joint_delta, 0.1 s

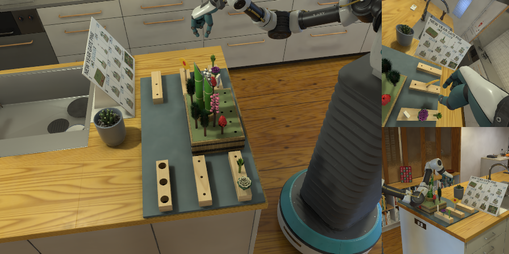R joints 40 50 96 28 -104 36, 482 -551 292, 3 3 -100, 74 -68 0, 10, tips 15 29 125, 15 64 125, 6 43 75, -10 40 66, -22 39 60. Torso joints 448. Base. Camera 1104 472 1054, -31 -60 -74, -85 52 -6

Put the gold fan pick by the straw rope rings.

R502496500495497498499t500500500i500500500m500500500r500500500l500500500 B482476500
